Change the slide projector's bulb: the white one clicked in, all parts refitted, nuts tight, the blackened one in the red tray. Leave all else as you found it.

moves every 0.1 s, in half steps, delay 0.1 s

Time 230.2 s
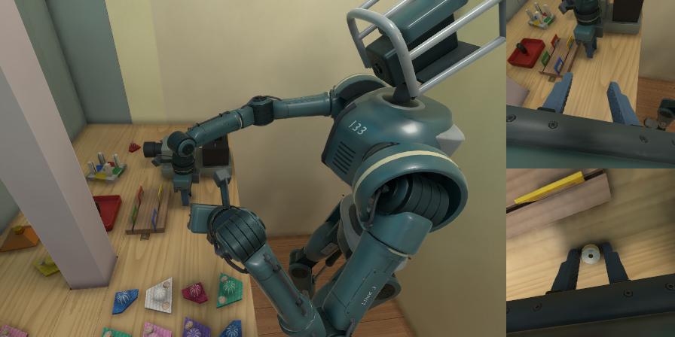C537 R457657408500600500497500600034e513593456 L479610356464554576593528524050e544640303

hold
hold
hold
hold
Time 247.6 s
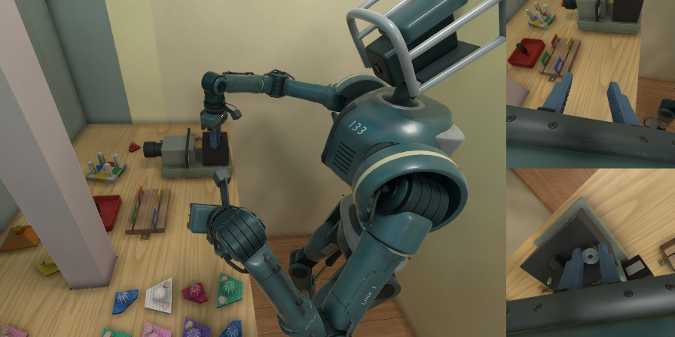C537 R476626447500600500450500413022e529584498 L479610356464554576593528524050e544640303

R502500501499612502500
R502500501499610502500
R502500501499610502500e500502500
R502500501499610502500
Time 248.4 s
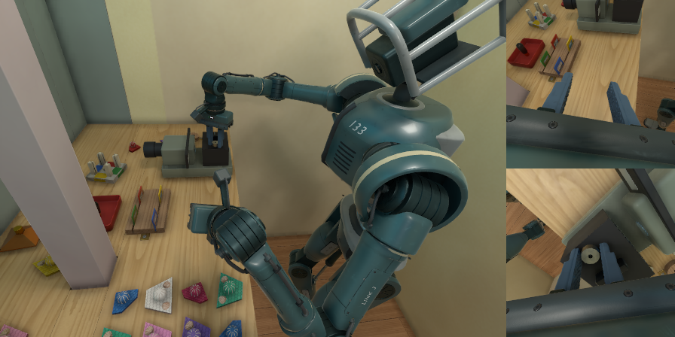C537 R476626447500600500411501546034e529587497 L479610356464554576593528524050e544640303

R500500500500460500500
R500500500502414501500e499488502
R500500500502392501500
R500500500501390498500
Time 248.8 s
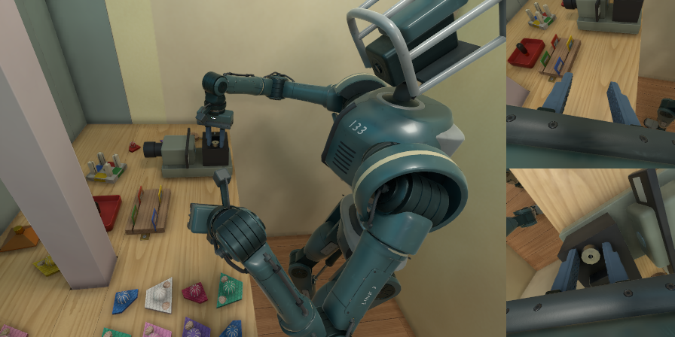C537 R476626447500600500400500496034e529586498 L479610356464554576593528524050e544640303

R500500500501390498500
R500500500501390498500
R500500500501390498500e499488502
R500500500501390498500
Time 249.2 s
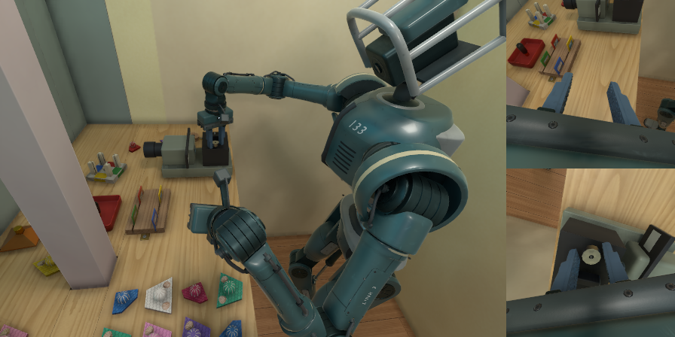C537 R476626447500600500435500424034e529585498 L479610356464554576593528524050e544640303

R500500500503390499500
R500500500503388499500
R500500500501388498500
R500500500501390498500
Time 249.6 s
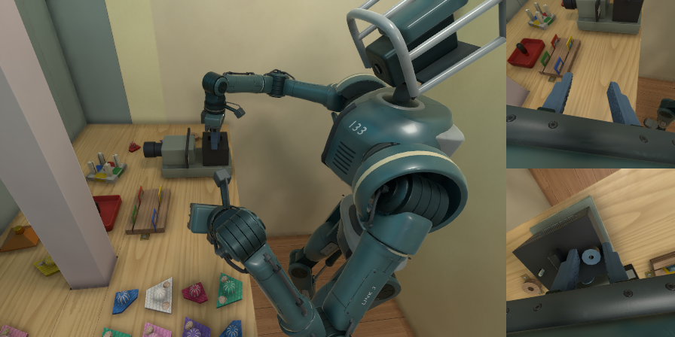C537 R476626447500600500513500401034e529584498 L479610356464554576593528524050e544640303

R500500500501390498500e501490503
R500500500501390498500
R500500500501390498500
R500500500501390498500
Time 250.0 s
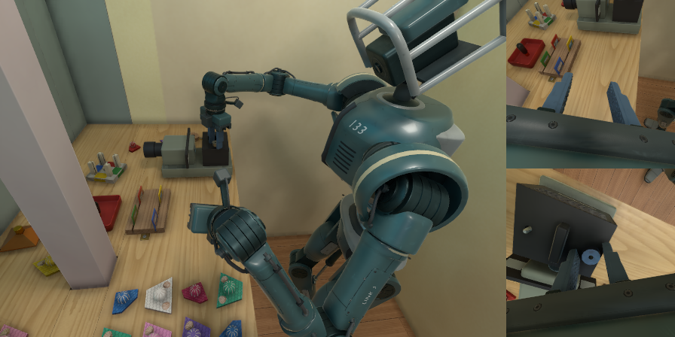C537 R476626447500600500581500442034e529583498 L479610356464554576593528524050e544640303

R500500500501390498500
R500500500500390500500
R500500500502390501500e501494503
R500500500503390499500
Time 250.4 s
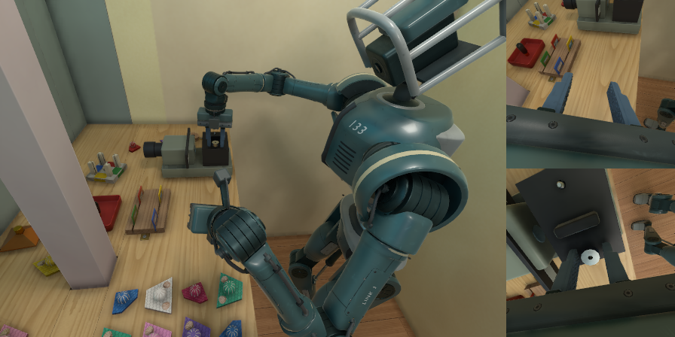C537 R476626447500600500598500521034e529582499 L479610356464554576593528524050e544640303

R500500500501390498500
R500500500501390498500
R500500500501390498500e501492503
R500500500501388498500
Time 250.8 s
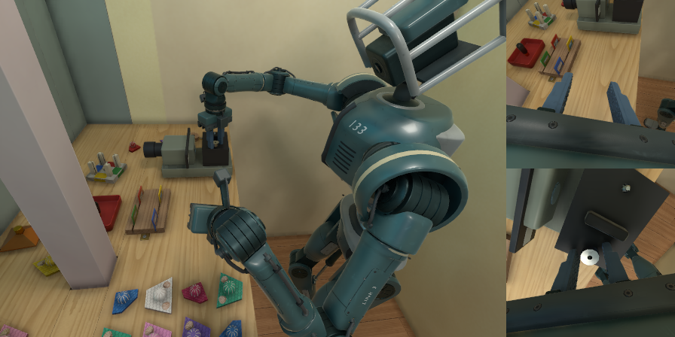C537 R476626447500600500551500586034e529581499 L479610356464554576593528524050e544640303

R498498499501388498500
R500498500500390500500
R500500500500390500500
R500502500503398499479e500494500
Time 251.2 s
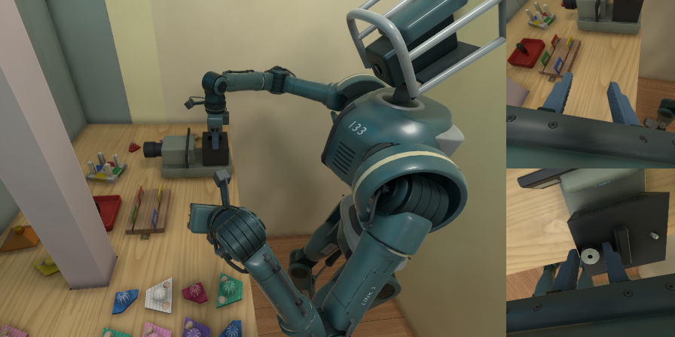C537 R476626447500600500471500596034e529581499 L479610356464554576593528524050e544640303

R500500500503434499500
R500500500500474500500
hold
hold
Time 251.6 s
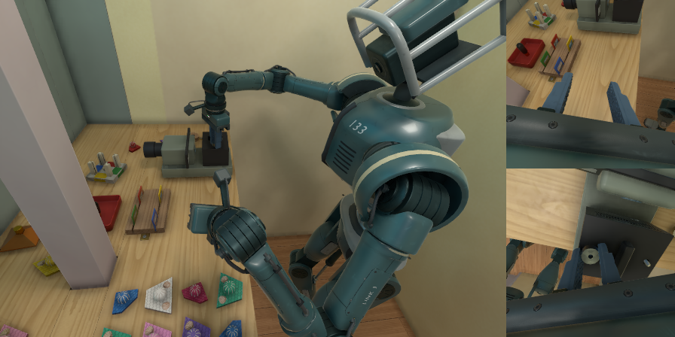C537 R476626447500600500443500583022e529580499 L479610356464554576593528524050e544640303

R500500500500500500500
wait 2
R500500500500546500500
R500500500499592502500
R500500500499608502500
R499500502499610502500e500498500
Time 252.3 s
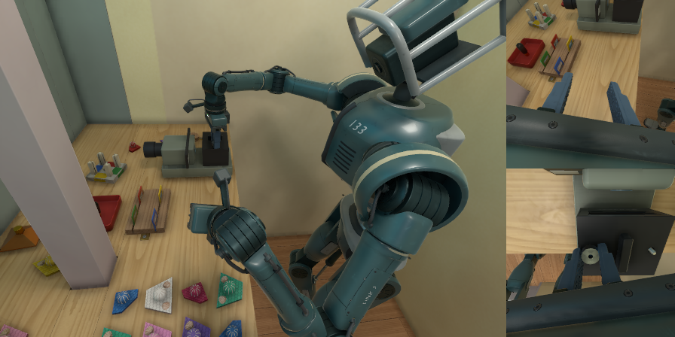C537 R476626447500600500484500599022e529581498 L479610356464554576593528524050e544640303

R499500502499610502500
R499500502499610504500
R499500502499612504500
R499500502499612502500e500500500
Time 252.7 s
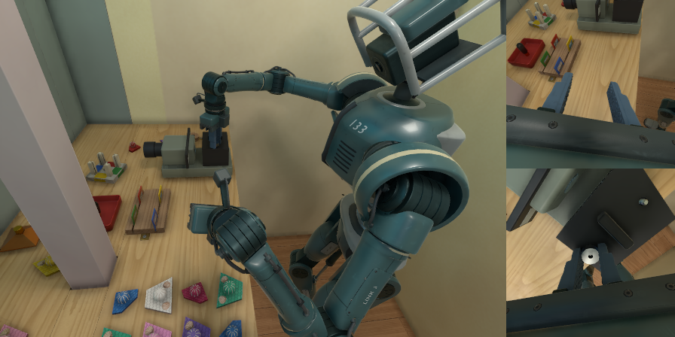C537 R476626447500600500561500579022e529582498 L479610356464554576593528524050e545640303

R499500502499610502500
R499500502499610502500
R499500502499610502500
R499500502499610504500e501498503
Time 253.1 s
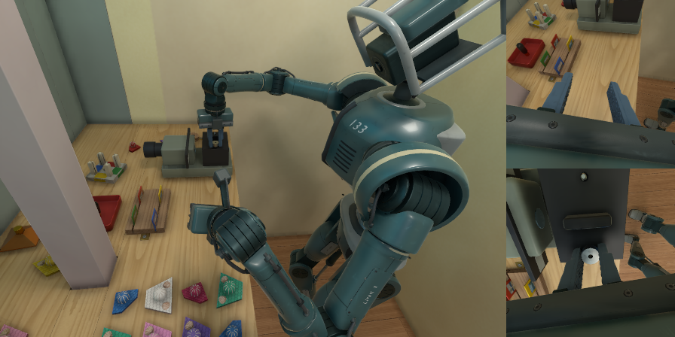C537 R476626447501600501600499508022e528582498 L479610356464554576593528524050e545640303

R499500502499612504500
R501500503499612504500
R501500503499610504500
R501500503499610504500
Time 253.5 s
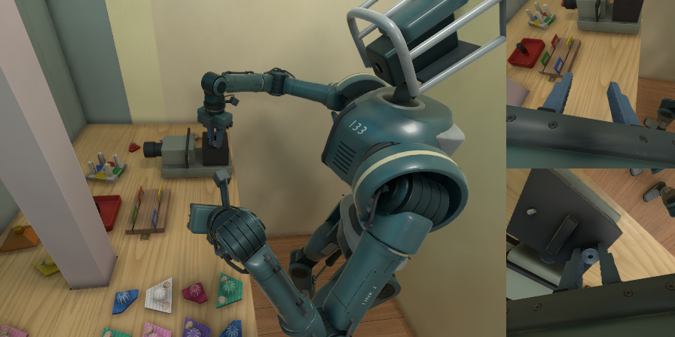C537 R476626447501600500573499432022e529583498 L479610356464554576593528524050e544640303

R501500503499610502500e500502500
R501500503499610502500
R501500503499610502500
R502500501499610502500
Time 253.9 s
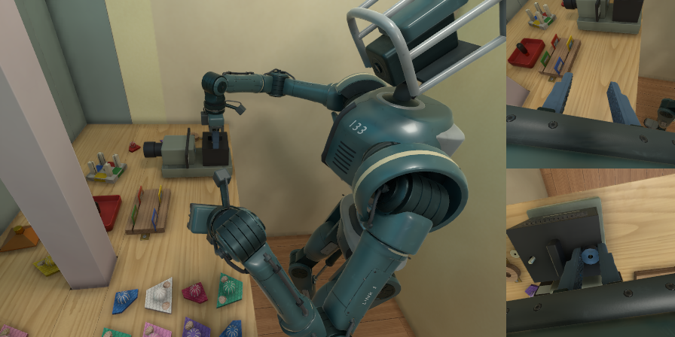C537 R476626447500600499499499400022e529584498 L479610356464554576593528524050e544640303

R502500501499612502500e500500500
R502500501499612502500
R502500501499610502500
R502500501499610502500
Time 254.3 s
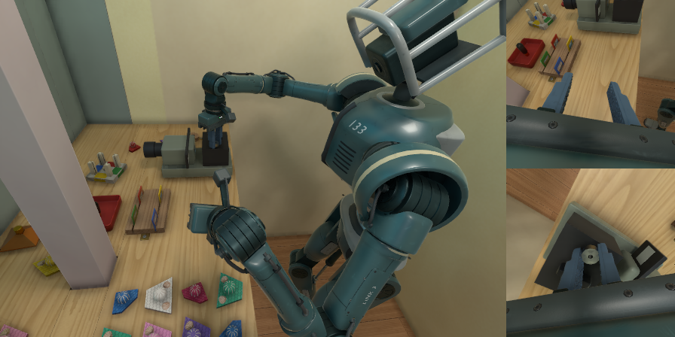C537 R476626447500600500425500433022e529585498 L479610356464554576593528524050e544640303

R502502501499610502500e500504500
R502502501499610502500
R500502500499610504500
R500500500499604504512
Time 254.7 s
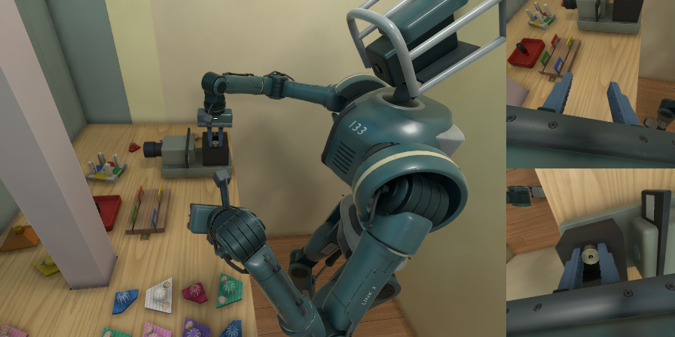C537 R476626447501600500400501510022e528586497 L479610356464554576593528524050e544640303

R500500500499566504500
R500502500499518502500
R500500500500460500500e503490505
R500500500500414500500
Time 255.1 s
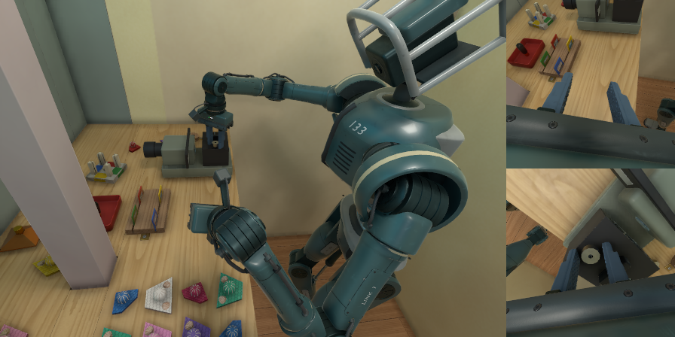C537 R476626447501600500410500543034e529587497 L479610356464554576593528524050e544640303

R500500500500392500500
R500500500501390498500
R500498500501390498500
R500500500501390498500
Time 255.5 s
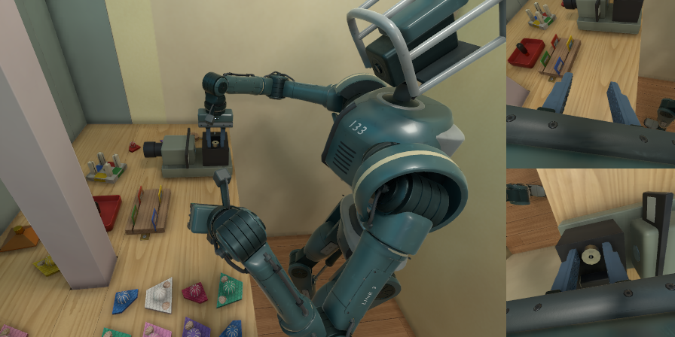C537 R476626447500600500406500466034e529586498 L479610356464554576593528524050e544640303

R500500500503390499500e501492503
R500500500503390499500
R500500500501390498500
R500500500501390498500
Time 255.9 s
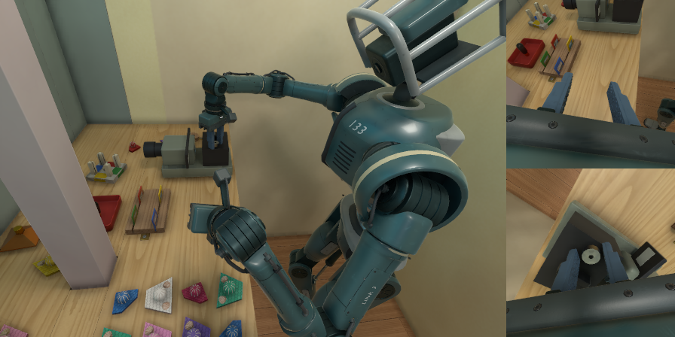C537 R476626447500600500461500408034e529585498 L479610356464554576593528524050e544640303

R500500500501390498500e501492503
R500500500501388498500
R500500500501388498500
R500500500501390498500
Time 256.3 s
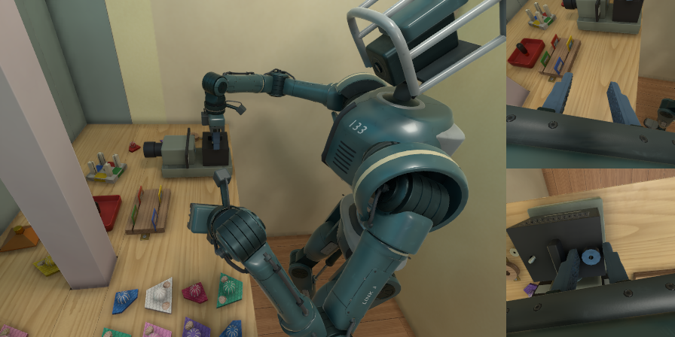C537 R476626447500600500542500409034e529583498 L479610356464554576593528524050e544640303

R500500500501390498500
R500500500501390498500e501492503
R500500500500390500500
R500500500502390501500
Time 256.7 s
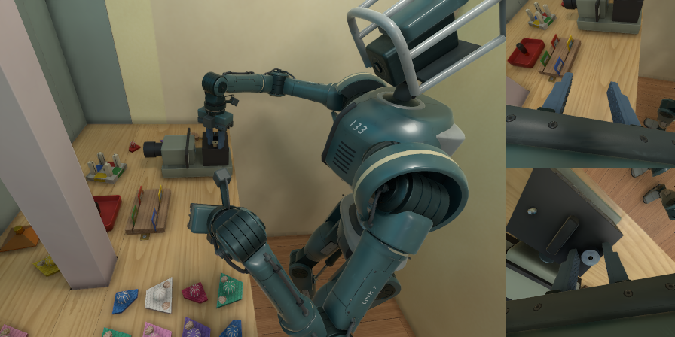C537 R476626447500600500595500470034e529582499 L479610356464554576593528524050e544640303

R500500500503390499500
R500500500501390498500
R500500500501390498500e498490499
R500500500503390499500
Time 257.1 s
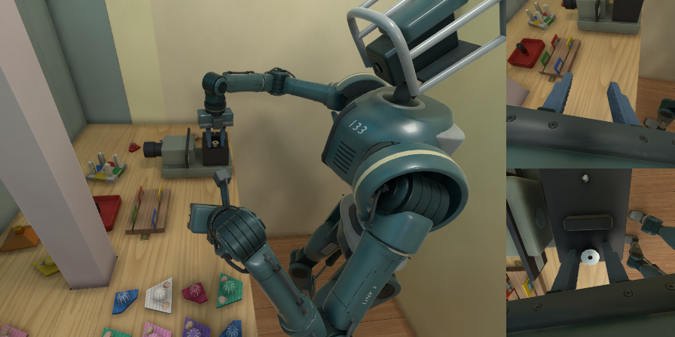C537 R476626447500600500587500550034e529582499 L479610356464554576593528524050e544640303

R498498499501390498500
R500500500501388498500
R500500500501388498500
R500500500501390498500
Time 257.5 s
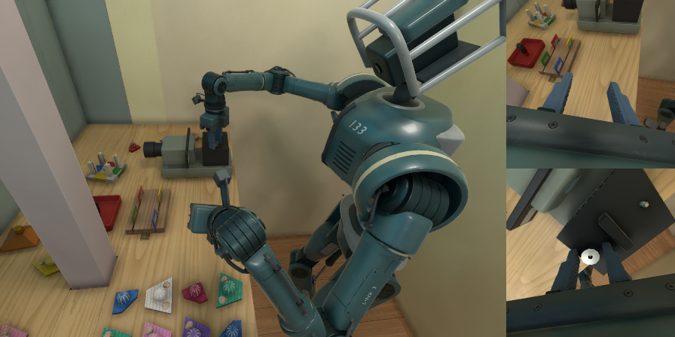C537 R476626447500600500522500598034e529581498 L479610356464554576593528524050e544640303

R500500500501390498500e501490503
R500502500500398500479
R500500500500434500500
R500500500500474500500
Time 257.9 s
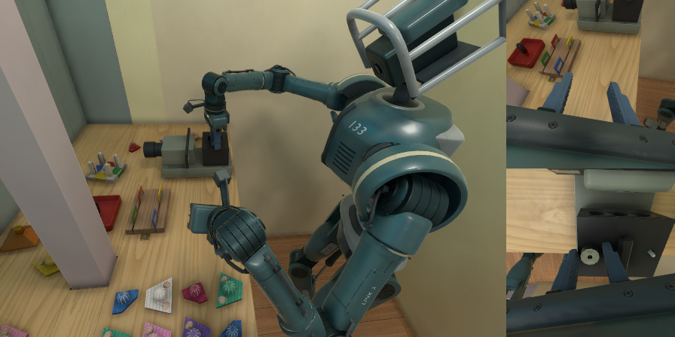C537 R476626447500600500448500586030e529580499 L479610356464554576593528524050e544640303

R500500500500494500500
hold
hold
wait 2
R500500500500546500500
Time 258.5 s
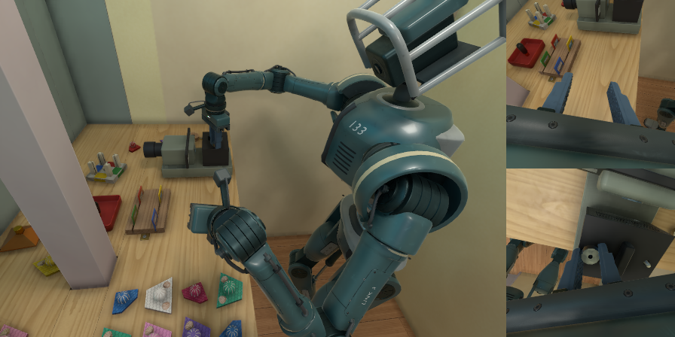C537 R476626447500600500443500582022e529580499 L479610356464554576593528524050e544640303

R500500500499592502500
R500500500499610502500
R499500502499610502500
R499500502499610502500e500498500
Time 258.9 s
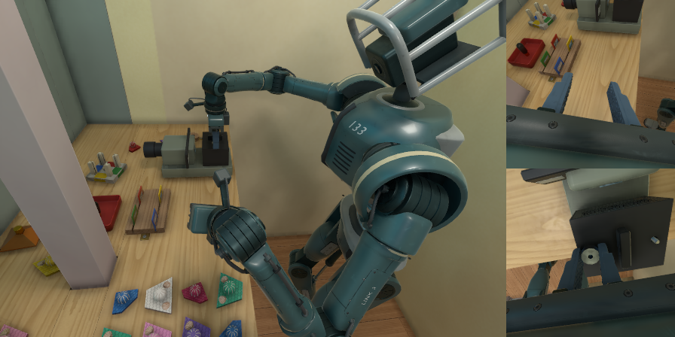C537 R476626447501600500505500600022e529581498 L479610356464554576593528524050e544640303

R499500502499610502500
R499500502499610504500
R499500502499612504500
R499500502499612502500e500502500
